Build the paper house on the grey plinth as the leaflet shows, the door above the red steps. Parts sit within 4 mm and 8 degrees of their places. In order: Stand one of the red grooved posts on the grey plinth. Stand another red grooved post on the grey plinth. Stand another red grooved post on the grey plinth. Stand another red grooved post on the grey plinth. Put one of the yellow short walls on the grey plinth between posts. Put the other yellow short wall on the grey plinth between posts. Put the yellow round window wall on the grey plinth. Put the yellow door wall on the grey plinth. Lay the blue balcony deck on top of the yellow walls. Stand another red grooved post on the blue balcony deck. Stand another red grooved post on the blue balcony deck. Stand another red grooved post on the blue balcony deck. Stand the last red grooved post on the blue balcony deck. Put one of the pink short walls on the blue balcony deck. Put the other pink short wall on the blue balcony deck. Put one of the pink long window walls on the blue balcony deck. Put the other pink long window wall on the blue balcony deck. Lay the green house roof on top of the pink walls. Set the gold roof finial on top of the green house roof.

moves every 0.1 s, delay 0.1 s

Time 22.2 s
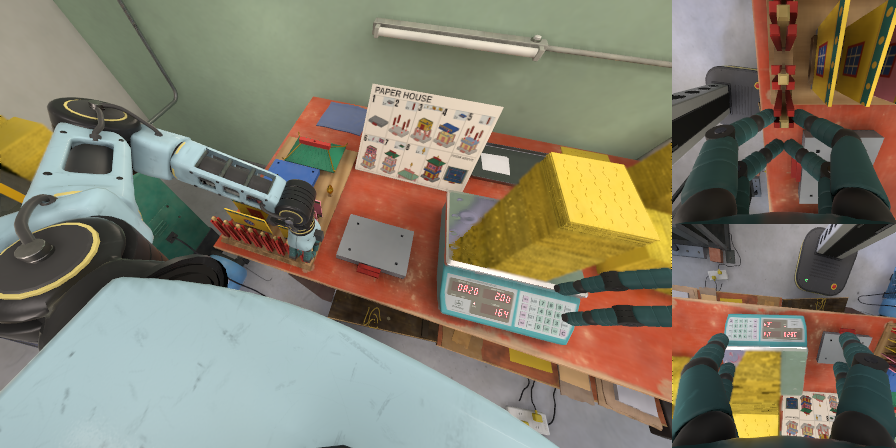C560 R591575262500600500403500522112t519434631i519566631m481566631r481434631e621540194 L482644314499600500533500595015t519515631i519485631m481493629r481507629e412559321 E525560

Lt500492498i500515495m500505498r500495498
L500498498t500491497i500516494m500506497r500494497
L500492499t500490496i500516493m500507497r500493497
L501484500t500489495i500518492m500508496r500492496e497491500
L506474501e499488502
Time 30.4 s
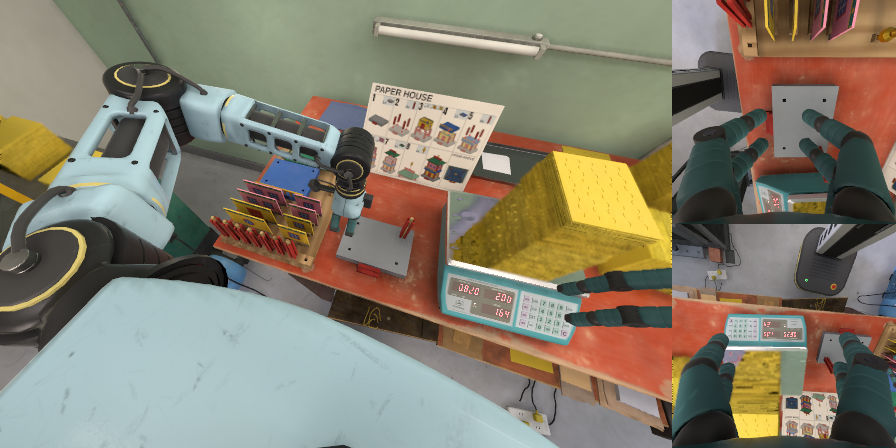C560 R591574261500600500403500522112t519434631i519566631m481566631r481434631e621540194 L502624323500600501532499595036t519526631i519474631m481474631r481526631e428552329 E525560

L431507485
L434509486
L441511487
L450515489499500500500
L463520491
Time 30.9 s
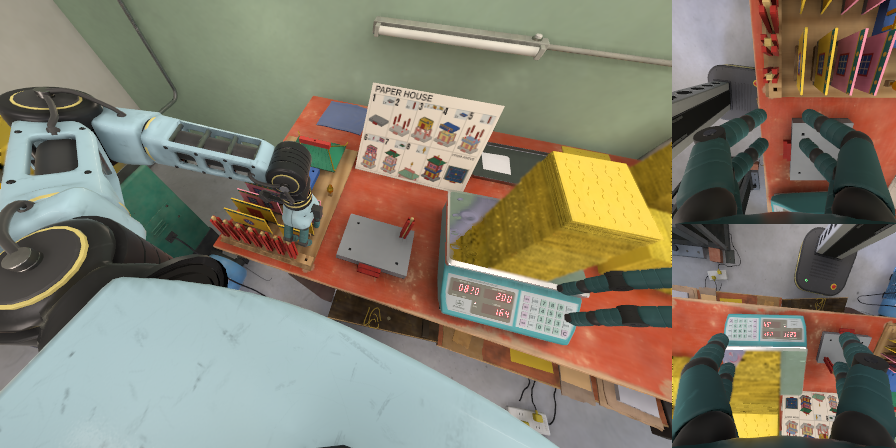C560 R591574262500600500403500522112t519434631i519566631m481566631r481434631e621540195 L478627318501600500532499595036t519526631i519474631m481474631r481526631e404553316 E525560

L476523494
L487522497
L494518498500500501500
L498511499
hold
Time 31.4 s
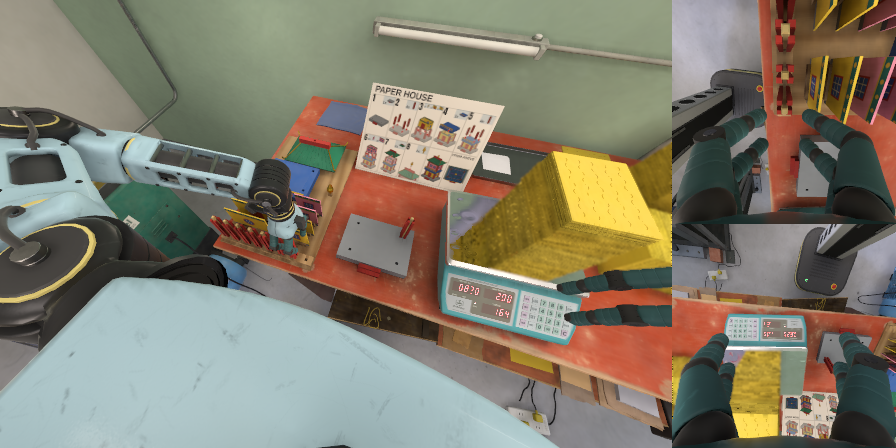C560 R591574262500600500403500522112t519434631i519566631m481566631r481434631e621540195 L472635317500600500532500595036t519526631i519474631m481474631r481526631e400555312 E525560

hold
hold
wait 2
L500508499t500492500i500508500m500508500r500492500e504500504
L500515499t500488500i500512500m500512500r500488500e506500506
L500519500t500488500i500512500m500512500r500488500
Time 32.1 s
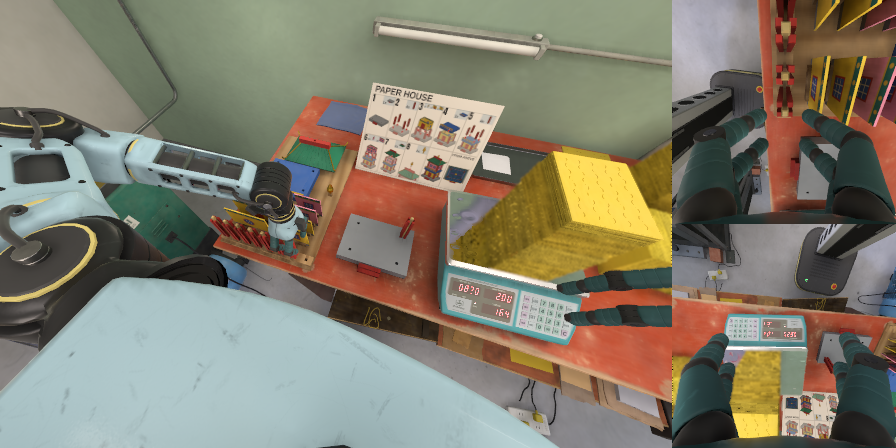C560 R591573262500600500403500522112t519434631i519566631m481566631r481434631e621540195 L472637317500600500532500595029t519523631i519477631m481477631r481523631e401555313 E525560

L500517500t500497499i500505499m500505499r500495499
L500514499t500492498i500512496m500512496r500488496
L500510499t500497499i500505499m500504499r500496499
L499507499t500492498i500510497m500508498r500492498
Li500512496m500505498r500495498
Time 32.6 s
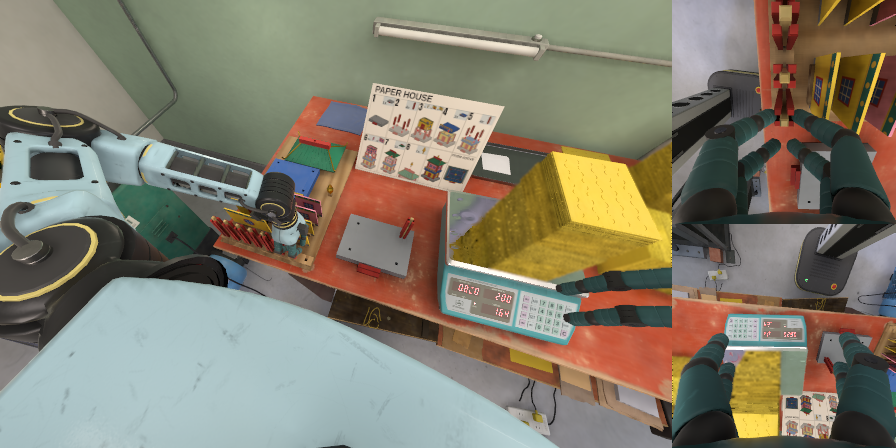C560 R591574262500600500403500522112t519434631i519566631m481566631r481434631e621540195 L472643317500600500532500595015t519516631i519484631m481491629r481509629e403557314 E525560

Lt500491497i500514495m500506497r500494497
Lt500491497i500515494m500506497r500494497
hold
L499499499t500489496i500517493m500507497r500493497
L499493499i500518492m500508496r500492496
L500485499t500488495i500519492m500509496r500491496
L506475499t500487495i500521491m500510495r500490495
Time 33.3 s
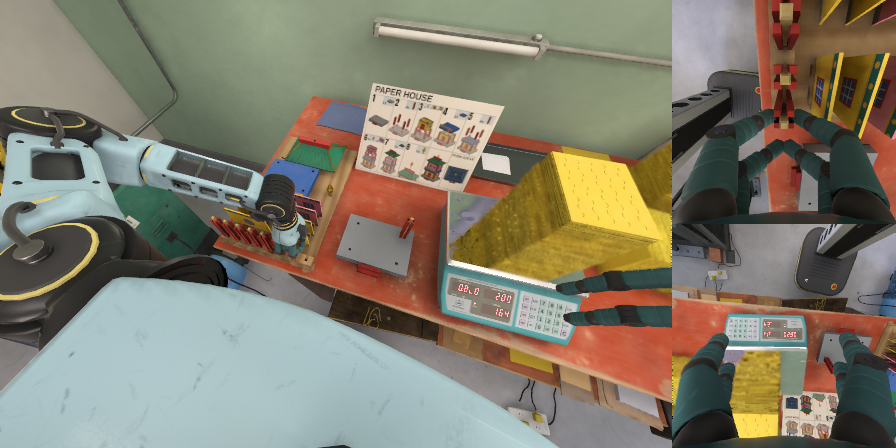C560 R591574262500600500403500522112t519434631i519566631m481566631r481434631e621540195 L472643317500600500532500595014t519515631i519485631m481494628r481506628e402557314 E525560

L514469498t500486494i500522490m500511494r500489494
L530473496i500523489m500512494r500488494
L546481495t500485493i500524488m500513493r500487493
L559489494e558501540
L566494495e568502539
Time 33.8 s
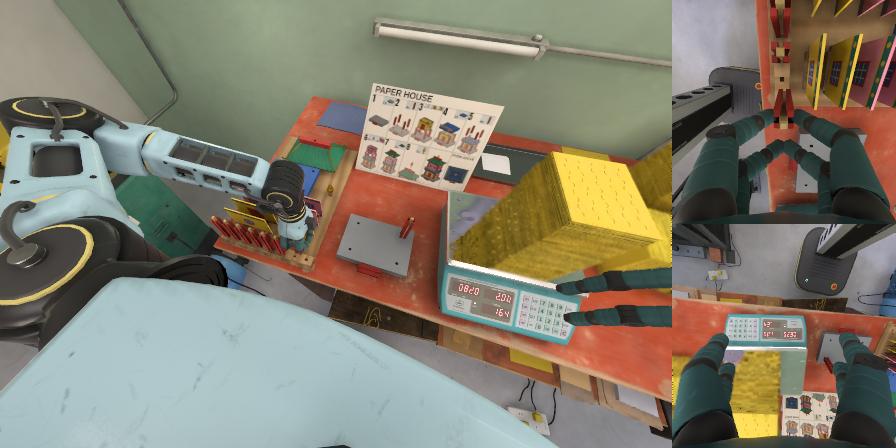C560 R591574262500600500403500522112t519434631i519566631m481566631r481434631e622540195 L480634316500600500532500595013t519514630i519485631m481494628r481506628e408555319 E525560

L568496502e570500533
L566497510e567503524
L561497523e559503516
L555498534e549501511
L547498544
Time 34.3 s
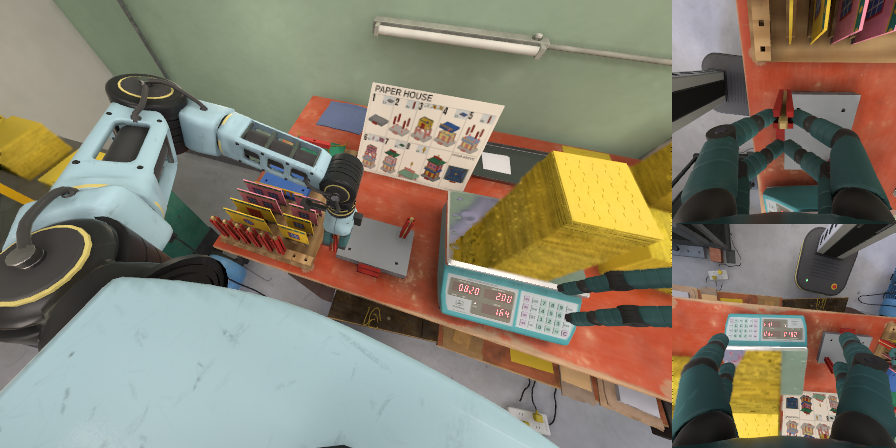C560 R591574261500600500403500522112t519434631i519566631m481566631r481434631e621540194 L508632320499600499532501595013t519514630i519485631m481494628r481505628e437556332 E525560

L539498550
L532497550
L526498546
L520501538
L515505530
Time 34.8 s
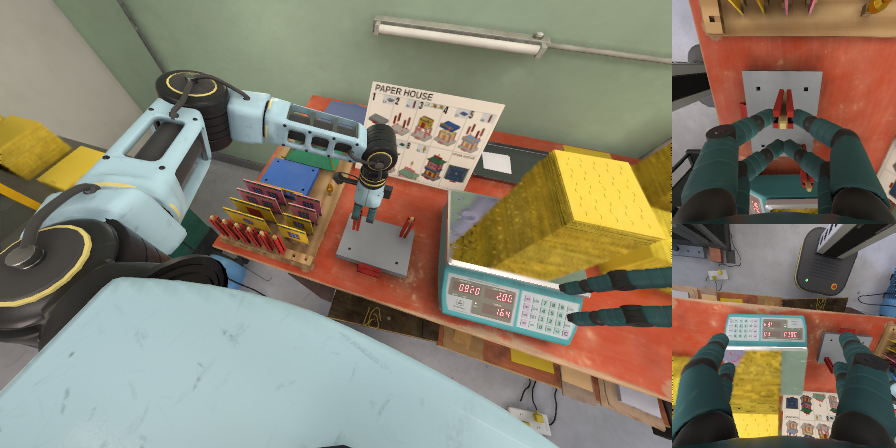C560 R591573261500600500403500522112t519434631i519566631m481566631r481434631e621540194 L523630338499600499532501595013t519514630i519485631m481494628r481505628e450556333 E525560

L509510520
L503512511
L499510505
hold
hold
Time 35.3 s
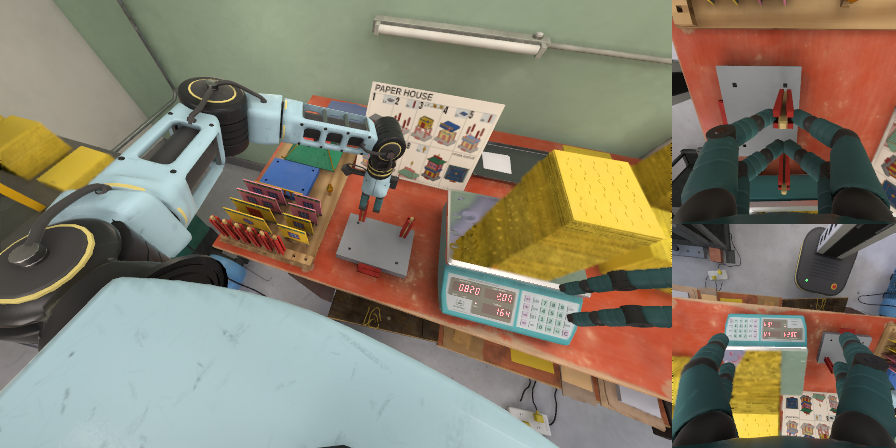C560 R591573261500600500403500522112t519434631i519566631m481566631r481434631e621540194 L526634344500600499532501595013t519514630i519485631m481494628r481505628e453558332 E525560

Lt500485494i500525487m500514492
hold
hold
L498500500
L497501500
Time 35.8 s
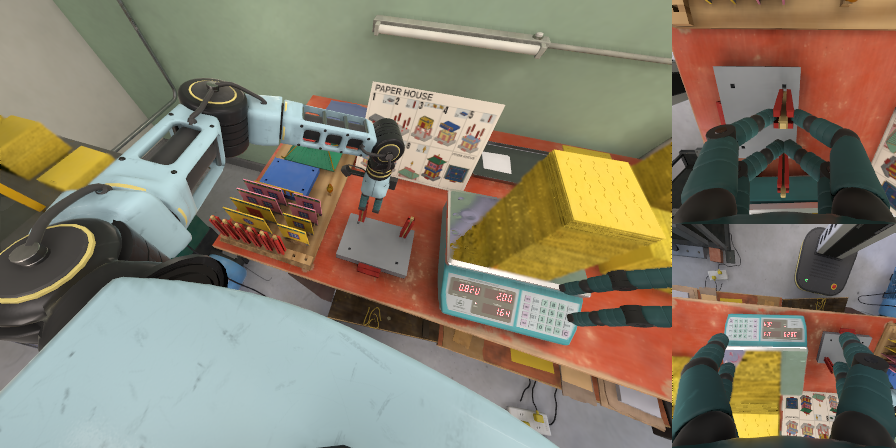C560 R591573261500600500403500522112t519434631i519566631m481566631r481434631e621540194 L526634344500600500532500595013t519514630i519485631m481495627r481506628e453558332 E525560

L496503501499500501500
L495504501
L495505501499500501500
L495505501499500501500
L496505501499500501500
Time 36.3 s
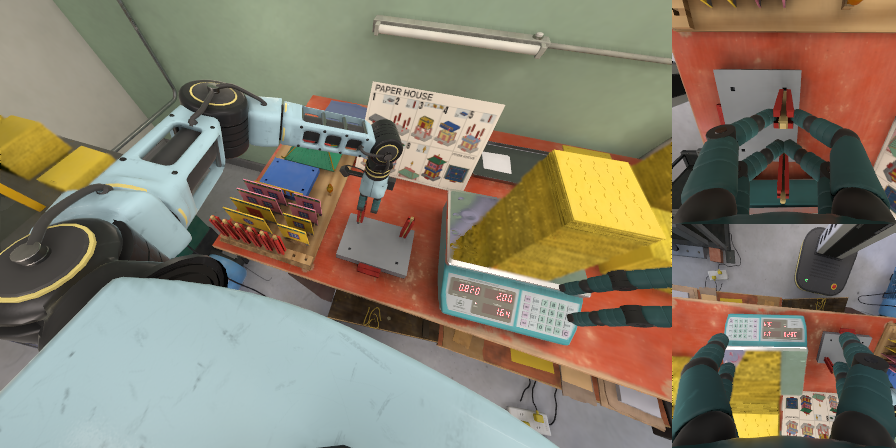C560 R591573261500600500403500522112t519434631i519566631m481566631r481434631e621540194 L525636345499600499532502595013t519514630i519485631m481495627r481506628e453559332 E525560

L497505500
L498506500
L498506499
L498506499
L499506499
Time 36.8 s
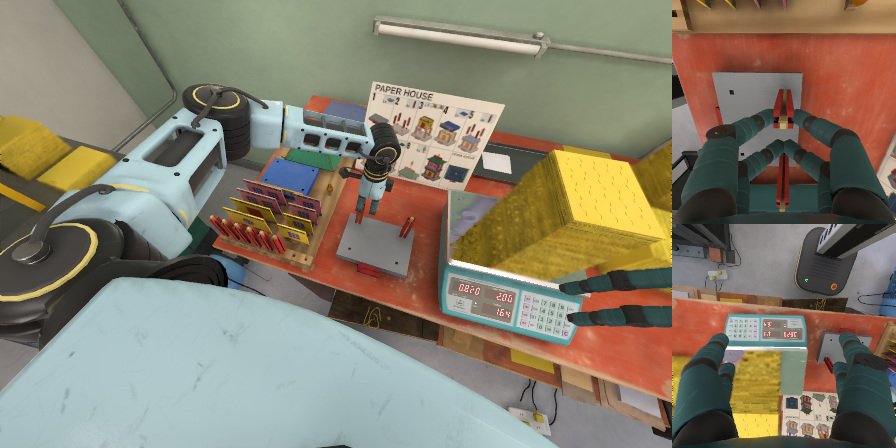C560 R591573261500600500403500522112t519434631i519566631m481566631r481434631e621540194 L524638345498600498532503595013t519514630i519485631m481495627r481506628e453560332 E525560

L499506499
L499506500
L499505500
hold
hold
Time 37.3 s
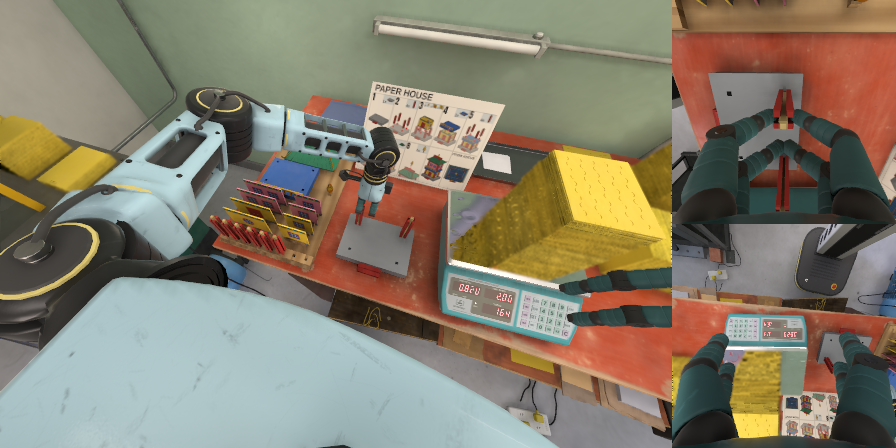C560 R591573261500600500403500522112t519434631i519566631m481566631r481434631e621540195 L524640345498600498532503595013t519514630i519485631m481495627r481506628e454561332 E525560

L499500500
hold
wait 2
L498500499
hold
Lt500488495i500522489m500512494r500488494
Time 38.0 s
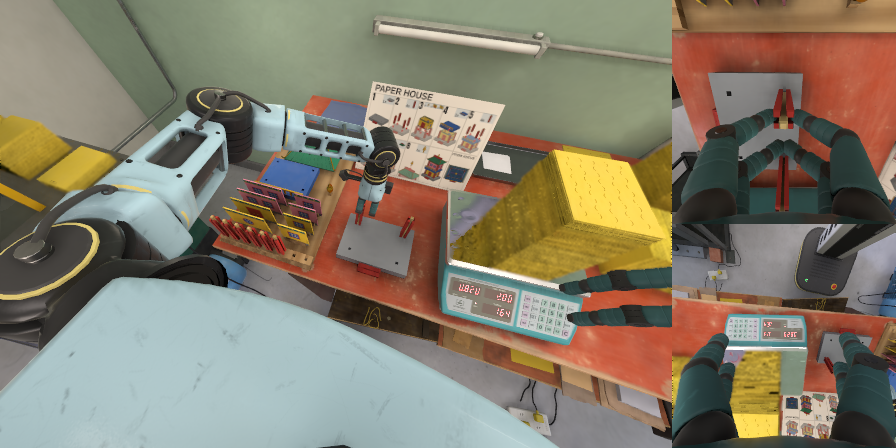C560 R591573261500600500403500522112t519434631i519566631m481566631r481434631e621540195 L524640345498600498532503595013t519514630i519485631m481495627r481506628e454561332 E525560

Lt500495499i500510497m500505498r500495498
L499499499t500501500i500499500m500499500r500501500
Lt500503500i500497500m500497500r500503500
Lt500504500i500495500m500496500r500505500
Lt500511500i500490500m500486502r500514502
Lm500485502r500515502
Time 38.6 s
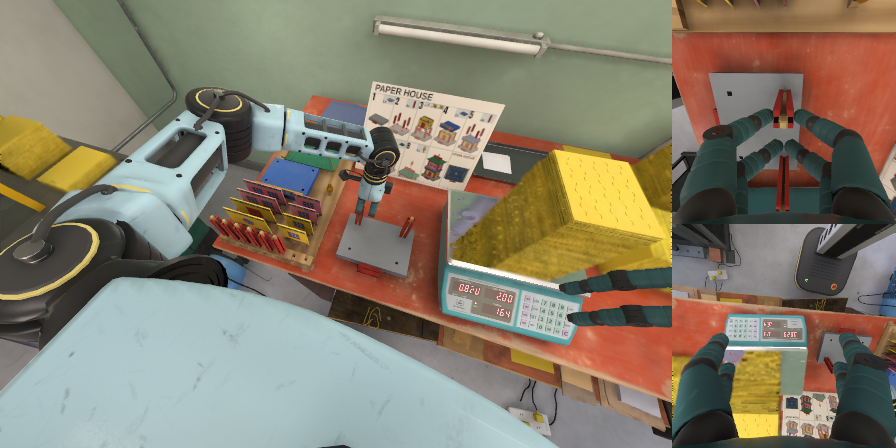C560 R591573261500600500403500522112t519434631i519566631m481566631r481434631e621540194 L524640345498600498532503595024t519520631i519479631m481489628r481511628e454561332 E525560

Lt500506500i500494499m500486502r500513502
Li500498499r500508501
Lm500495501r500505501
hold
L499494500i500500501
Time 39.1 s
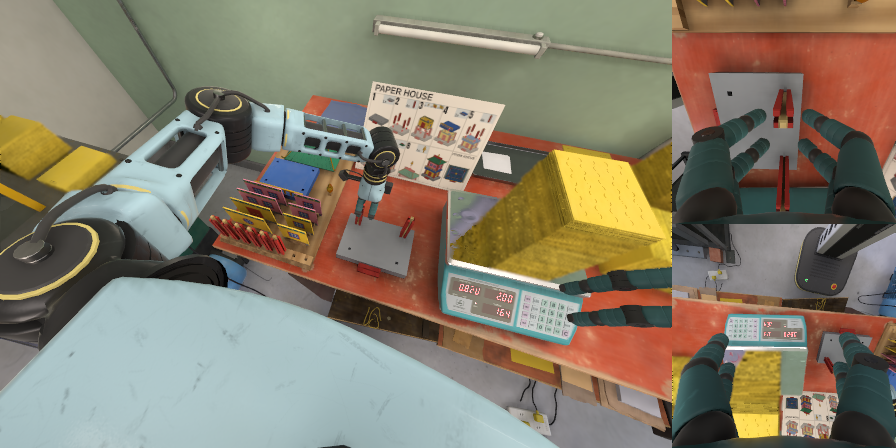C560 R591573261500600500403500522112t519434631i519566631m481566631r481434631e621540194 L524640345498600498532503595036t519526631i519474630m481475630r481525631e454561332 E525560

L498487499
L495476498
L489468495
L476467490
L461471484
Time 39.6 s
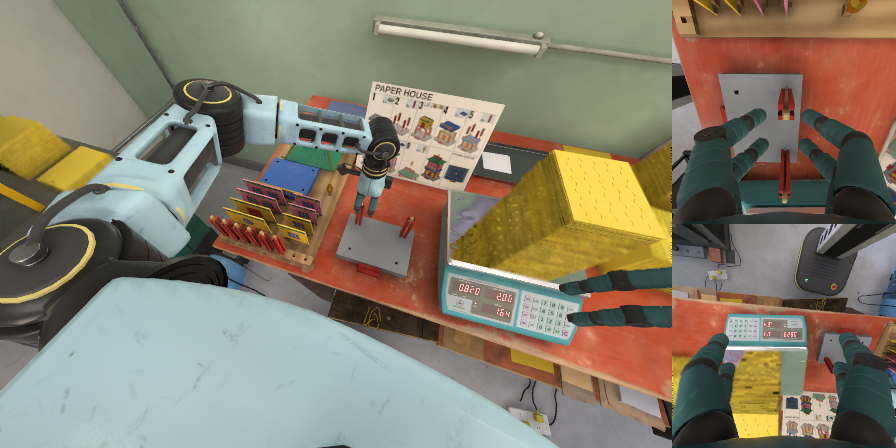C560 R591573261500600500403500522112t519434631i519566631m481566631r481434631e621540194 L522633345498600498532502595036t519526631i519474631m481475631r481525631e451558332 E525560

L448478478500500500500
L440483475
L435489473500500500500
L434493472
L434499471
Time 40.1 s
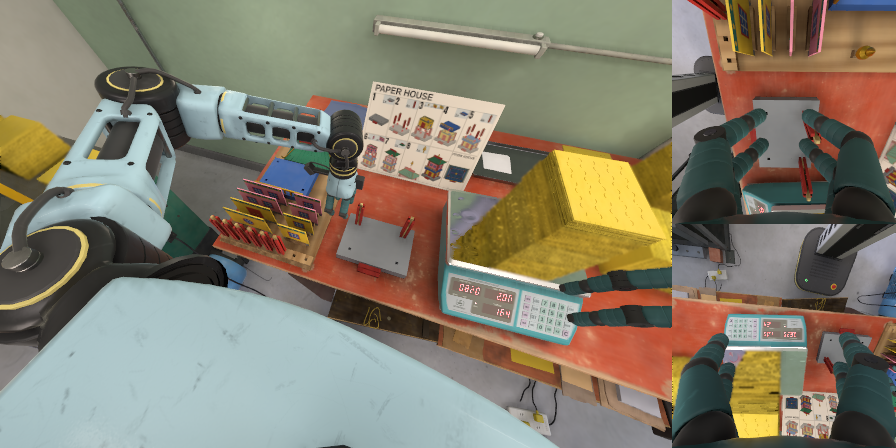C560 R591573261500600500403500522112t519434631i519566631m481566631r481434631e621540194 L499625335499600500532500595036t519526631i519474631m481475631r481525631e425553329 E525560

L435503471500500500500
L437508472
L439511473
L444513475
L449512478
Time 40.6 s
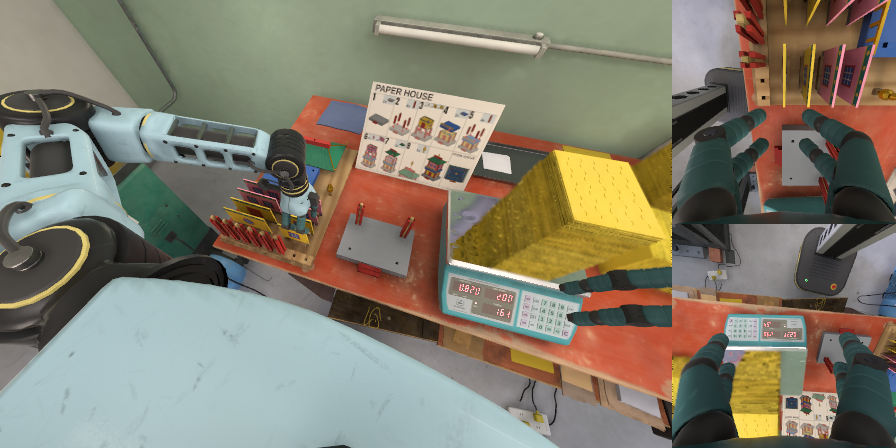C560 R591573261500600500403500522112t519434631i519566631m481566631r481434631e621540195 L475627325500600500532500595036t519526631i519474631m481475631r481525631e402553314 E525560

L458513481500500500500
L468514485
L479515490
L488515494
L495511497
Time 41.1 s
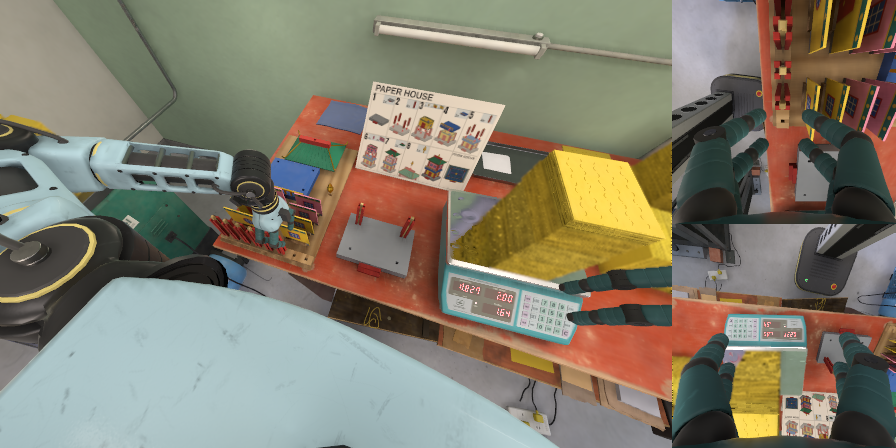C560 R591573262500600500403500522112t519434631i519566631m481566631r481434631e622539195 L463633320501600500532499595036t519526631i519474631m481475631r481525631e393554303 E525560

L498507498
hold
hold
hold
hold
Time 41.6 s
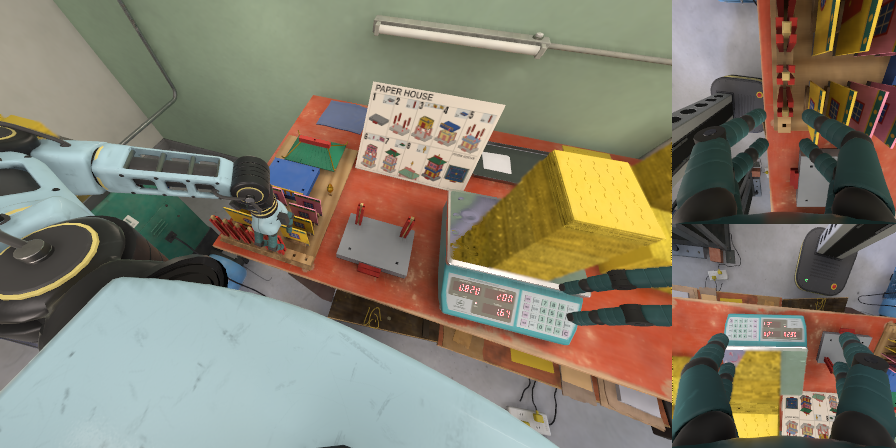C560 R591573262500600500403500522112t519434631i519566631m481566631r481434631e621539195 L463635320500600500532500595036t519526631i519474631m481475631r481525631e392554303 E525560

L500507500t500497500i500505499m500503500r500497500
L501514500t500489500i500513499m500511500r500489500
L501518500t500489500
L500518500t500494500i500505500m500505500r500495500
L500514499t500496499i500507498m500507498r500493498
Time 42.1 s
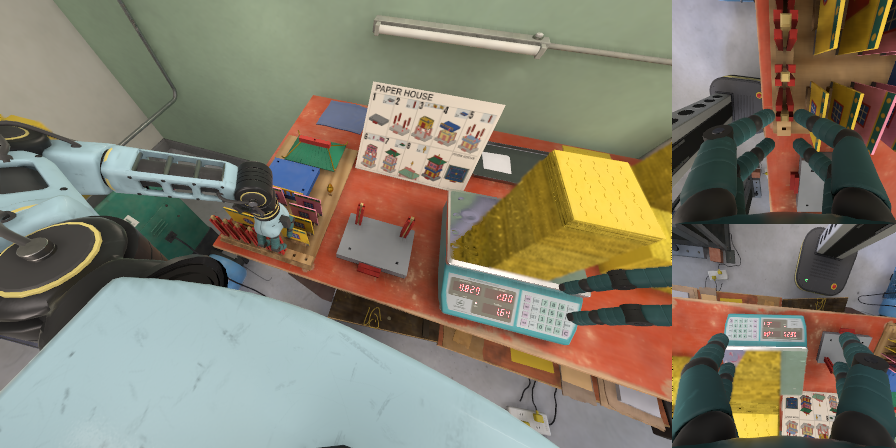C560 R591573262500600500403500522112t519434631i519566631m481566631r481434631e621539195 L463640320500600500532500595016t519516631i519484631m481484631r481516631e394555305 E525560

L499510499t500494498i500511497m500510497r500490497
L499506499t500492497i500513495m500511496r500489496
Lt500492497i500513495m500509496r500491496
L500502499t500491497i500514495m500507497r500493497
Lt500490497m500506498r500494498
